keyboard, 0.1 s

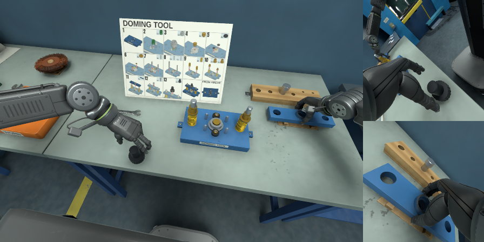R 459 519 411, 0 100 0, 16 0 99, 50, tips 13 8 105, 21 70 105, 6 70 105, -8 34 49, -18 34 44. L -150 473 256, 0 100 0, -96 0 30, 78, tips 12 6 105, 20 -84 106, 6 -84 106, -8 -34 55, -18 -33 50. Base. Head 9 53. Camera 552, 0 80 60, 100 0 0

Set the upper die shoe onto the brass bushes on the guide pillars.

R> r6 x15
